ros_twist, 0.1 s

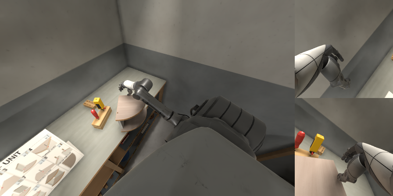R 641 -300 236, 40 11 -91, 88 25 41, 48, tips 13 18 134, 25 83 135, 6 83 135, -11 83 131. L 692 254 468, 42 13 -90, -91 9 -41, 42, tips 12 -11 131, 16 -91 132, 7 -47 80, -11 -44 71. Base. Head -43 49. Camera 113 -53 806, 48 -44 -76, -68 -74 0

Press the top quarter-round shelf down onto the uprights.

right_twist: {linear: {x: -0.002, y: 0.003, z: -0.030}, angular: {x: 0.00, y: 0.00, z: 0.00}}
right_gripper: {position: 0.049}
right_thumb: {thumb_x: 0.000, thumb_y: 0.000, thumb_z: 0.000}
right_index: {index_x: 0.000, index_y: 0.000, index_z: 0.000}
right_middle: {middle_x: 0.000, middle_y: 0.000, middle_z: 0.000}
right_ring: {ring_x: 0.000, ring_y: 0.000, ring_z: 0.000}
left_twist: {linear: {x: -0.006, y: 0.001, z: 0.003}, angular: {x: 0.00, y: 0.00, z: 0.00}}
left_gripper: {position: 0.042}
left_thumb: {thumb_x: 0.000, thumb_y: 0.000, thumb_z: 0.000}
left_index: {index_x: 0.000, index_y: 0.000, index_z: 0.000}
left_middle: {middle_x: 0.000, middle_y: 0.000, middle_z: 0.000}
left_ring: {ring_x: 0.000, ring_y: 0.000, ring_z: 0.000}
cmd_vel: {linear: {x: 0.000, y: 0.000}, angular: {z: 0.00}}
head: {pan: 0.00, tilt: 0.00}
